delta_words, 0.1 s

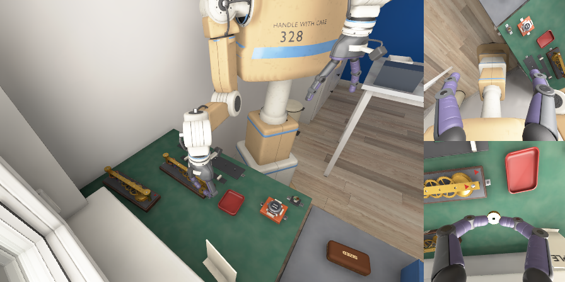R -43 531 383, 0 100 -1, 69 0 -72, 17, tips 0 -18 130, 0 15 130. L 335 258 517, 0 100 0, -96 0 -30, 126, tips 0 75 146, 0 -74 147. Base. Camera 1448, -2 64 77, 100 2 0

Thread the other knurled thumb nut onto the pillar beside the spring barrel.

R right 5 away 41 tipaway 1 cw 22 close 15t500503498i500495497 L right 0 tipaway 0 B500500500
